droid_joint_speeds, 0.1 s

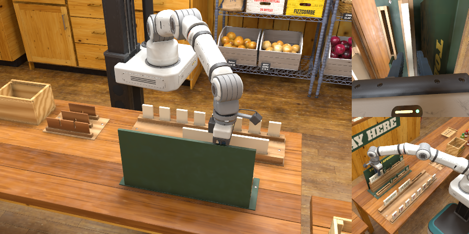R joints 52 64 40 0 76 -58, 518 -588 165, 0 -1 -100, 11 -99 1, 26. Torso joints 546. Base. Camera 734 -1455 885, -32 77 -55, 93 38 -2

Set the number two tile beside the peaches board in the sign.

[0.01, -0.05, -0.30, 0.00, 0.35, -0.02, 0.76, 0.000, 0.000, 0.000, 0.00]
